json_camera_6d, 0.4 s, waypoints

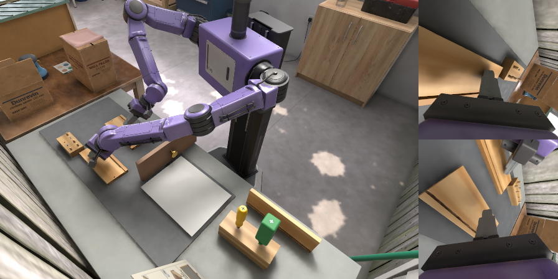R -371 -69 1112, -70 66 26, -57 -32 -76, 0. L -490 61 1037, -65 32 69, -68 -66 -33, 0. Base. Camera 1624, 4 -67 -74
{"right": {"position": [-0.371, -0.069, 1.112], "rotation": [0.417, 0.680, -0.602, -0.574, -0.316, -0.755], "gripper": 0.000}, "left": {"position": [-0.490, 0.061, 1.037], "rotation": [-0.346, 0.678, -0.648, -0.676, -0.659, -0.329], "gripper": 0.000}, "base": [0.000, 0.000, 0.000]}

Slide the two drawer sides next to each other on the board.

{"right": {"position": [-0.372, -0.068, 1.113], "rotation": [0.418, 0.680, -0.602, -0.575, -0.315, -0.755], "gripper": 0.000}, "left": {"position": [-0.493, 0.040, 1.057], "rotation": [-0.350, 0.679, -0.646, -0.678, -0.659, -0.326], "gripper": 0.000}, "base": [0.000, 0.000, 0.000]}
